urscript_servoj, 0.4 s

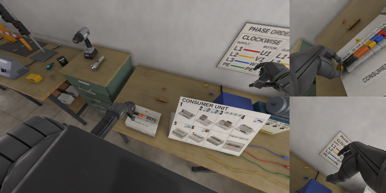R joints 73 69 -71 119 32 -57 64, 583 -275 1192, 46 0 -89, 89 0 46, 42, tips 13 2 104, 13 77 105, 5 37 63, -8 34 56, -18 33 50. L joints -18 18 -6 119 6 -63 16, 392 229 858, 0 0 -100, -100 -1 0, 3, tips 4 -27 105, 21 -48 105, 6 -38 58, -8 -34 53, -18 -34 47. Torso joints 847. Base. Head 22 55. Camera 119 25 1506, 53 22 -82, 37 -93 0
servoj([1.2765, 1.2043, -1.2360, 2.0822, 0.5558, -0.9915, 1.1150]) # right
rq_move(122) # right
set_thumb([0.013, 0.002, 0.104]) # right
set_index([0.013, 0.077, 0.105]) # right
set_middle([0.005, 0.037, 0.063]) # right
set_ring([-0.008, 0.034, 0.056]) # right
set_little([-0.018, 0.033, 0.050]) # right
servoj([-0.3098, 0.3151, -0.1002, 2.0780, 0.1022, -1.0954, 0.2759]) # left
rq_move(246) # left
set_thumb([0.004, -0.027, 0.105]) # left
set_index([0.021, -0.048, 0.105]) # left
set_middle([0.006, -0.038, 0.058]) # left
set_ring([-0.008, -0.034, 0.053]) # left
set_little([-0.018, -0.034, 0.047]) # left
set_torso([0.847])
set_base([0.000, 0.000, 0.0000])
set_head([0.3828, 0.9596])

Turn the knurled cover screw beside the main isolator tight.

servoj([1.2761, 1.2064, -1.2358, 2.0826, 0.5564, -0.9894, 1.1149]) # right
rq_move(123) # right
set_thumb([0.013, 0.003, 0.105]) # right
set_little([-0.018, 0.033, 0.051]) # right
servoj([-0.3094, 0.3148, -0.1010, 2.0776, 0.1012, -1.0948, 0.2756]) # left
rq_move(233) # left
set_thumb([0.001, -0.024, 0.104]) # left
set_index([0.024, -0.052, 0.105]) # left
set_middle([0.006, -0.038, 0.057]) # left
set_base([0.000, 0.000, 0.0001])
